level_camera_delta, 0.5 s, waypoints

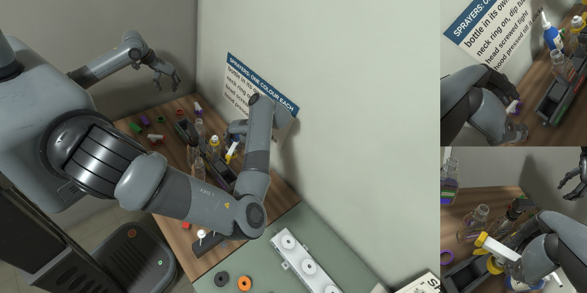R 118 686 582, 0 100 0, -88 0 47, 13, tips 17 34 122, 25 63 124, 6 64 124, -14 59 121. L -168 654 855, 0 100 0, -98 0 -19, 42, tips 17 -18 123, 26 -76 125, 6 -76 124, -15 -76 121. Base. Camera 907, 7 77 64, 100 -9 0

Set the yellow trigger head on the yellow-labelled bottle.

R435462570501518501487t503517494i499489496m500495498r500500500 L500500500500500500499t500500500i500501500m500501500r500500500 B500500500
